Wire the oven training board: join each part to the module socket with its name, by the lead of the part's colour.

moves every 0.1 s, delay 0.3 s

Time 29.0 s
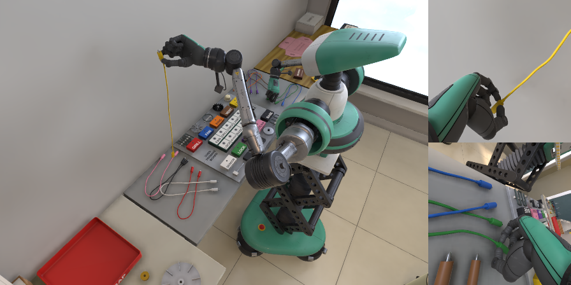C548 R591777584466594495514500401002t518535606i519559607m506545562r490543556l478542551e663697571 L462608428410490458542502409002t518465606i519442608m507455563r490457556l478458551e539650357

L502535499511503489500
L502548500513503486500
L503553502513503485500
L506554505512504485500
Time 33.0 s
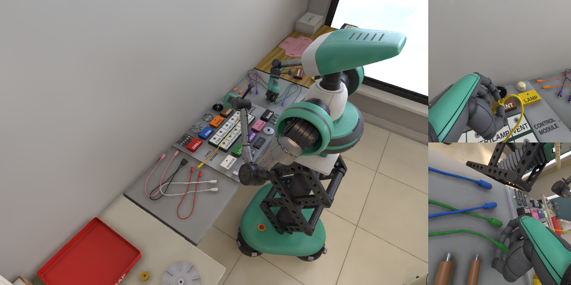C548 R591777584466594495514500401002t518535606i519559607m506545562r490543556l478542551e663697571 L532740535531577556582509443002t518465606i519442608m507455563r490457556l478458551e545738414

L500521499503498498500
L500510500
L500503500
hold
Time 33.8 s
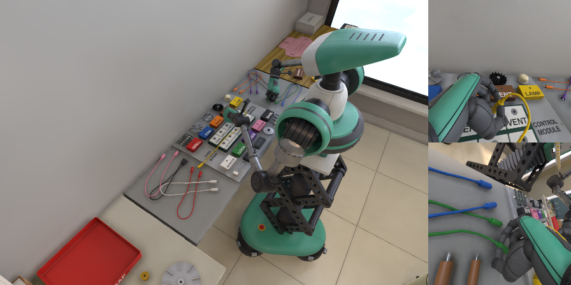C548 R591777584466594495514500401002t518535606i519559607m506545562r490543556l478542551e663697571 L532758537535565568587504452002t518465606i519442607m507455563r490457556l478458551e557743409

L499503501
L498506502
L498508502
L499507502
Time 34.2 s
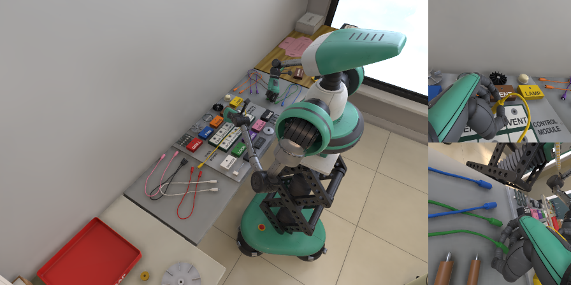C548 R591777584466594495514500401002t518535606i519559607m506545562r490543556l478542551e663697571 L532758537535565568587504452002t518465606i519442607m507455563r490457556l478458551e557743409

L499505501
hold
hold
hold
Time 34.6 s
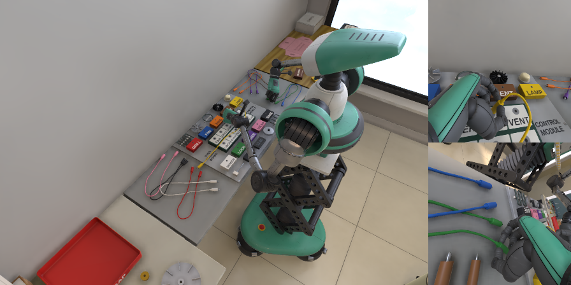C548 R591777584466594495514500401002t518535606i519559607m506545562r490543556l478542551e663697571 L532761538535565568587504452002t518465606i519442607m507455563r490457556l478458551e557743410

L500500500
L500502500
L500504501
L500505502
L499505503
L498505502
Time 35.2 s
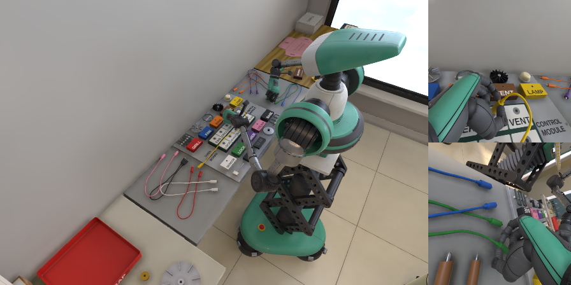C548 R591777584466594495514500401002t518535606i519559607m506545562r490543556l478542551e663697571 L531762538535565568587504452002t518465606i519442607m507455563r490457556l478458551e557743410

L498504500
L499503497
L499503495
L498503493499500500500
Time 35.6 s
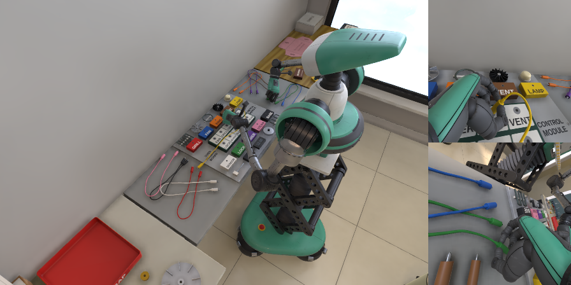C548 R591777584466594495514500401002t518535606i519559607m506545562r490543556l478542551e663697571 L531764539535565568587504452002t519465606i519442607m507455563r490457556l478458551e557743411

L497503493
L497503493
L498503494
hold
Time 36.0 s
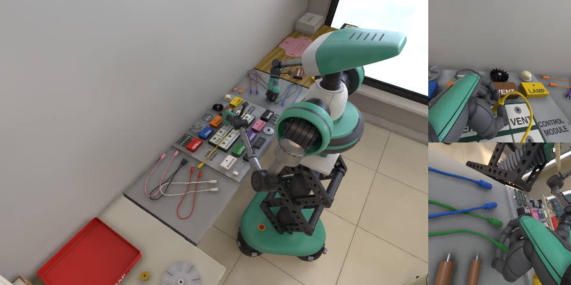C548 R591777584466594495514500401002t518535606i519559607m506545562r490543556l478542551e663697571 L531764538535565568587504451002t520465606i519442607m507455563r490457556l478458551e557743410

hold
hold
L500503497493499503500
L500503496488499505500e496499506
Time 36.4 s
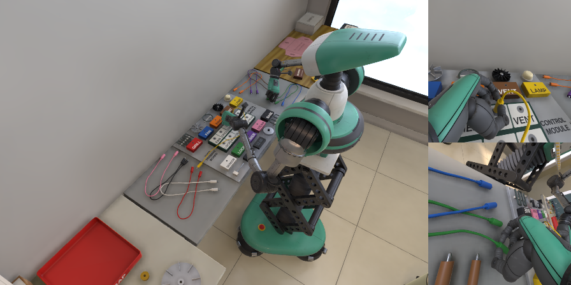C548 R591777584466594495514500401002t518535606i519559607m506545562r490543556l478542551e663697571 L530764536535565568587504451002t520465606i519442607m507455563r490457556l478458551e556743408

L500503498490500504500
L500505499495500502500
L500507498t499490496
L500507498
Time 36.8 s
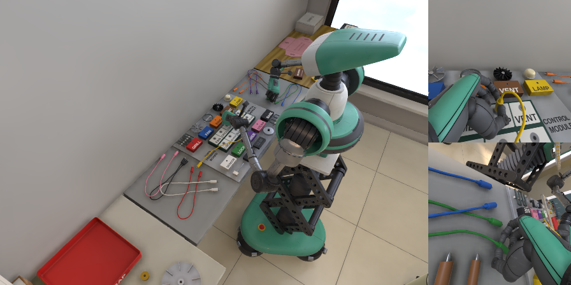C548 R591777584466594495514500401002t518535606i519559607m506545562r490543556l478542551e663697571 L530764536531572562588504452002t520465606i519441607m507455563r490457556l478458551e555742410

L500507498
hold
hold
L500504499t499495498i501506497
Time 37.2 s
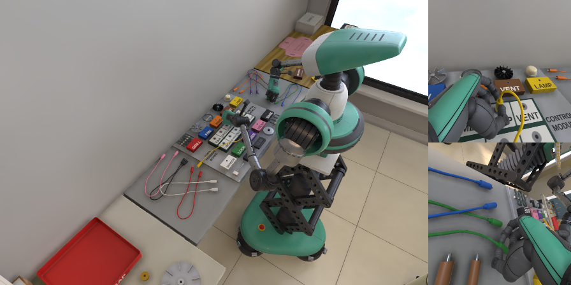C548 R591777584466594495514500401002t518535606i519559607m506545562r490543556l478542551e663697571 L530765536530573561587504452002t520465606i519441607m507455563r490457556l478458551e555742411

L500503499498500500500t499500500i500501500
L501503499493500502500t500501500i500499500
L501502500488500505500t500502500i500498500
L501500502485500507500t500503501i500498500
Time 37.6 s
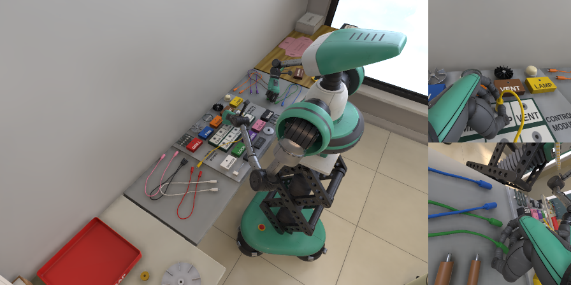C548 R591777584466594495514500401002t518535606i519559607m506545562r490543556l478542551e663697571 L530765536530574561587504452002t521465606i519441607m507455563r490457556l478458551e555742411

L501499502484500507500i500498500
L502494503484500507500t500501500e486493522
L501489502484499507500t499500499i499499500m500501505r500501504l500500502e478489522
L500484501484499508500t498500499i499499500m500502507l500501503e479488524
